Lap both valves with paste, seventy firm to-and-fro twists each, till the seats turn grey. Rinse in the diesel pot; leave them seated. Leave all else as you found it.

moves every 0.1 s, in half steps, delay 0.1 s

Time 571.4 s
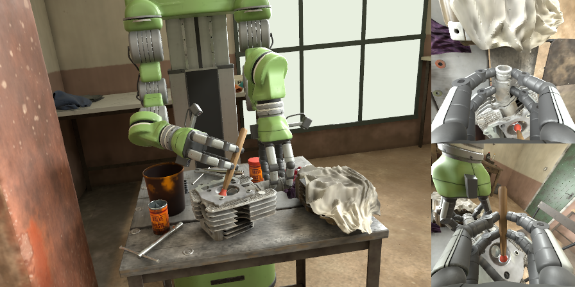C517 R504557414583518447457460419007t518489646i518512646m482511645r482488645e441556521 L529577422504598482511482402022t518520646i518482646m482481646r482520646e530541506

R497502495515464510500
R497502495517462510500
R497502495515464510500
R497502495515464510500
R496502497513468508500
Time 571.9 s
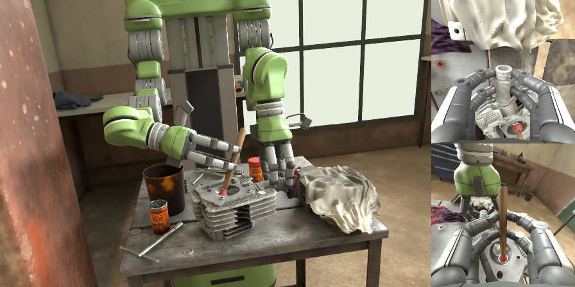C517 R504557413594531484494471405007t519489646i518512646m482511645r482488645e440543500 L529577422504598482511482402022t518520646i518482646m482481646r482520646e530541506

R498504500504492503500
R499504504492520497500
R499506510487534494500 Li499519492m499518493r499481492
R499506508485536494500 Li499519492m499518493r499481492
R501506506485536492500 Li499519492m499518493r499481492
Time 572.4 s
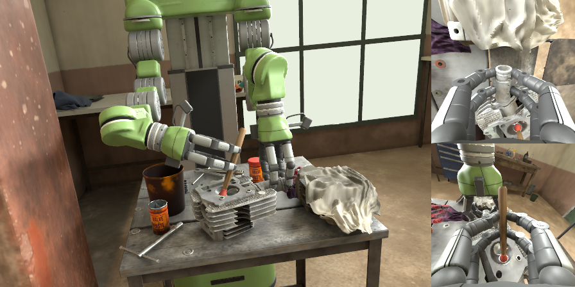C517 R504557414594531484493471405007t519489646i518512646m482511646r482488645e440543501 L529577422504598482511482402022t518520646i518482646m482481646r482520646e530541506

R501506506485538492500 Li499519493m499518493r499481492
R501506506485538492500
R501506506485536492500
R501506506485536492500
R503506506485538492500
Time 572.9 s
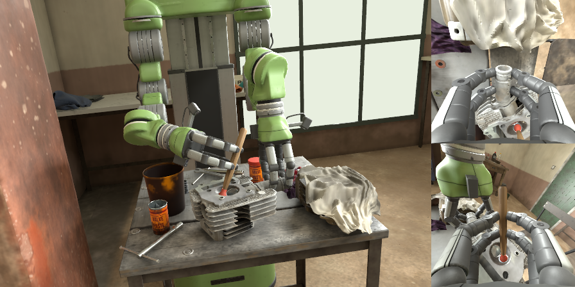C517 R504557414584520450460461417007t519489646i518512646m482511646r482488645e441556521 L529577422504598483511482402022t518520646i518482646m482481646r482520646e530540506

R501506504483538492500
R501506504483538492500
R501506504485538492500i501463476m501467480r501535478
R501506504487532492500
R500504502496506497500
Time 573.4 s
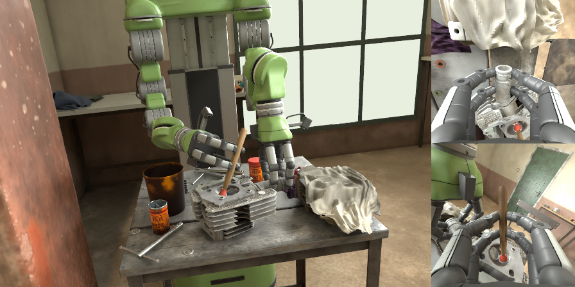C517 R504557414563505423432455442007t518489646i518512646m482511646r482488645e443562536 L529577422504598482511482402022t518520646i518482646m482481646r482520646e530540506

R496502499507480505500
R494502497513468508500
R494502497515464508500
R494502497515464510500
R494502497515464510500
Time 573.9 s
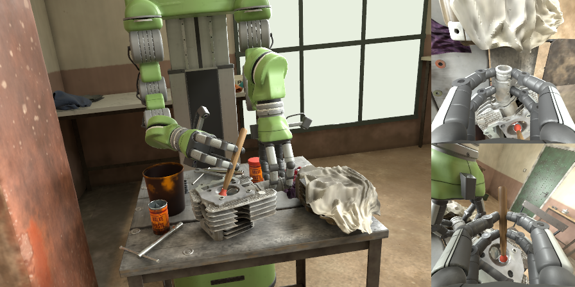C517 R504557414574511433443457430007t518489646i518512646m482511646r482488645e442561531 L529577422504598482511482402022t518520646i518482646m482481646r482520646e530540506

R496502497517464510500
R496502497517462510500 Li499519493m499519493r499481493
R497502495515462510500 Li499519493m499519493r499481493
R497502495515464508500 Li499519493m499519493r499481493
R497502495515464510500 Li499519492m499518493r499481492
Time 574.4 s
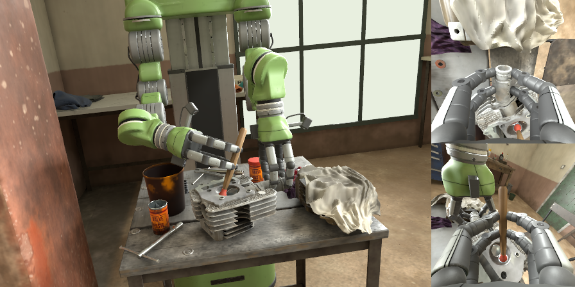C517 R504557414590525464474464410007t518489646i518512646m482511645r482488645e440552513 L529577422504598482511482402022t518520646i518482646m482481646r482520646e530541506

R497502495515462510500 Li499519492m499518493r499481492
R497502495515462510500 Li499519492m499518493r499481492
R498502498513468510500 Li499519493m499518493r499481493
R498504502503494505500 Li499519492m499519492r499480492
R499504506492522497500 Li499519492m499519492r499480492
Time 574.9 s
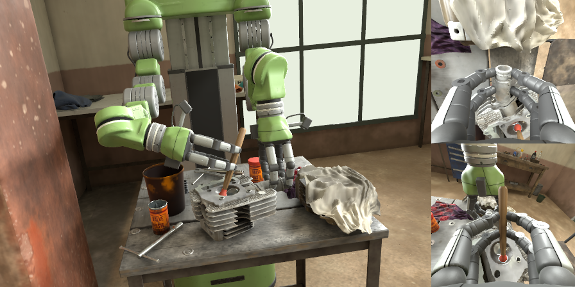C517 R504557413594534498507476403007t519489646i518512646m482511646r482488645e440535492 L529577422504598482511482402022t518520646i518482646m482481646r482520646e530541506

R499506508485534494500 Li499519492m499519492r499480492
R499506508485536492500 Li499519493m499519493r499480492
R501506506485536492500 Li499519492m499519493r499480492
R501506506485536492500 Li499519492m499519493r499480492
R501506506485536492500 Li499519492m499519493r499480492
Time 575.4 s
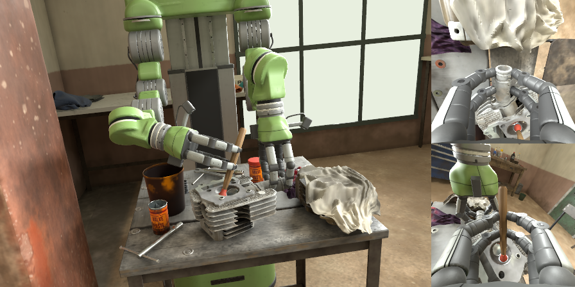C517 R504557414591527470479466408007t519489646i518512646m482511646r482488645e440549509 L529577422504598482511482402022t518520646i518482646m482481646r482520646e530541506

R501506506485536492500 Li499519492m499519493r499480492
R501506506485538492500 Li499519493m499519493r499480492
R503506505485538492500 Li499519493m499519493r499480492
R501506504485536492500 Li499519492m499519492r499480492
R501506504485538492500 Li499519492m499519493r499480492
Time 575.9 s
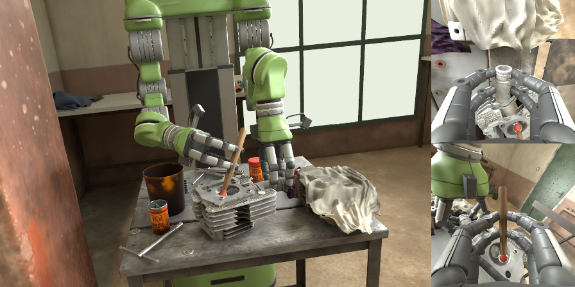C517 R504557414577514438448458426007t519489646i518512646m482511646r482488645e442559528 L529577422504598482511482402022t518520646i518482646m482481646r482520646e530540506

R503506505483538492500 Li499519492m499518493r499480492
R501506504485534492500 Li499519492m499518493r499480492
R499504504491522495500 Li499519493m499519493r499480492
R499504504 Li499519493m499519493r499480492
Li499519492m499519493r499480492
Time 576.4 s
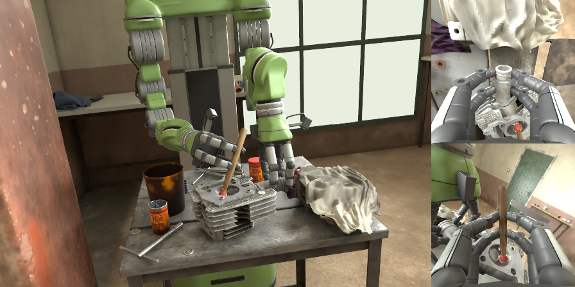C517 R504557414557501418427454449007t519489646i518512646m482511646r482488645e443563538 L529577422504598482511482402022t518520646i518482646m482481646r482520646e530540506

Li499519492m499519493r499480492
R500504500500498500500 Li499519492m499519493r499480492
R498502500506486503500 Li499519493m499518493r499480493
R494502499513472508500 Li499519493m499518493r499480492
R494502497515466510500 Li499519493m499519493r499480492
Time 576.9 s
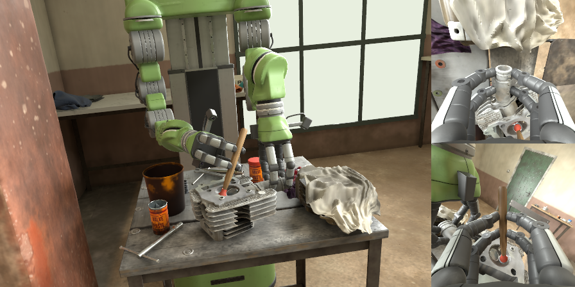C517 R504557414560502420429455446007t518489646i518512646m482511646r482488645e443563537 L529577422504598482511482402022t518520646i518482646m482481646r482520646e530540506

R496502497515464508500 Li499519493m499518493r499480492
R494502497515464508500 Li499519493m499518493r499480492
R494502497515464510500 Li499519493m499518493r499480492
R496502497515462510500 Li499519493m499518493r499480492
R496502497517462510500 Li499519493m499518493r499480492
